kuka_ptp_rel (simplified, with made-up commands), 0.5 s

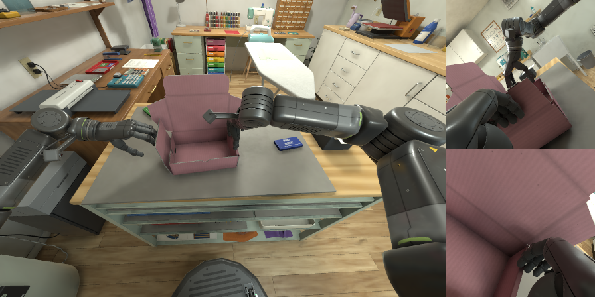R joints 100 40 -85 114 57 -84 74, 527 -118 93, 0 0 -100, 100 0 0, 57, tips 15 11 124, 21 83 126, 4 82 125, -13 83 122, -28 85 110. L joints 62 48 -40 85 125 -75 -65, 516 171 98, 1 -53 -85, -2 85 -53, 59, tips 15 -10 124, 21 -84 125, 4 -83 125, -12 -84 122, -28 -87 109. Torso joints 186. Base. Head -9 39. Camera 155 -12 467, 66 -12 -74, -16 -99 3

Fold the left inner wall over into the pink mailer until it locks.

R: PTP_REL {A1 -0.11, A2 0.03, A3 -0.06, A4 -0.02, A5 -0.08, A6 0.10, A7 0.01}
R: GRIP(50.7)
R: SET_thumb({thumb_x -0.1, thumb_y -0.5, thumb_z 1.0})
R: SET_middle({middle_x -0.3, middle_y 1.4, middle_z 0.0})
L: PTP_REL {A1 -0.25, A2 -4.80, A3 -3.03, A4 2.28, A5 -2.94, A6 6.59, A7 2.07}
L: GRIP(54.9)
L: SET_thumb({thumb_x -0.1, thumb_y -1.4, thumb_z 0.1})
L: SET_index({index_x 0.1, index_y 2.3, index_z -0.2})
L: SET_middle({middle_x 0.0, middle_y 1.5, middle_z 0.7})
L: SET_ring({ring_x 0.0, ring_y 1.2, ring_z 0.0})
L: SET_little({little_x 0.2, little_y 2.1, little_z 0.0})
